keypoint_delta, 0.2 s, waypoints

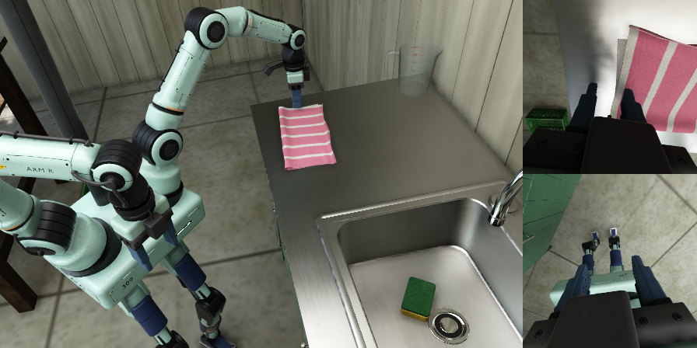R -276 641 498, 0 100 0, -59 0 -81, 59. L 25 797 1204, 0 100 -1, 1 -1 -100, 35. Camera 1733, -8 68 73, 99 12 0

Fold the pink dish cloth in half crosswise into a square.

R501500500500500500499500501 L513490488500498491500502491
